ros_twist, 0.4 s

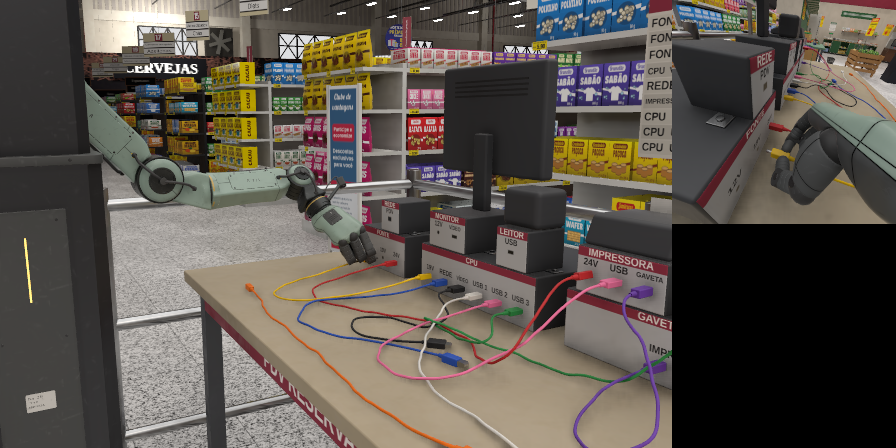R -38 -726 24, -6 -47 -88, -100 6 4, 0, tips 24 42 128, 24 68 131, 8 55 75, -14 52 67. Base. Camera -1291 -1 382, 88 -45 -18, -46 -89 -1

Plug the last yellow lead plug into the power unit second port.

twist: {linear: {x: 0.001, y: -0.030, z: 0.000}, angular: {x: 0.01, y: 0.04, z: 0.00}}
gripper: {position: 0.000}
thumb: {thumb_x: 0.000, thumb_y: 0.000, thumb_z: 0.000}
index: {index_x: 0.000, index_y: 0.000, index_z: 0.000}
middle: {middle_x: 0.000, middle_y: 0.000, middle_z: 0.000}
ring: {ring_x: 0.000, ring_y: -0.003, ring_z: 0.001}
cmd_vel: {linear: {x: 0.000, y: 0.000}, angular: {z: 0.000}}
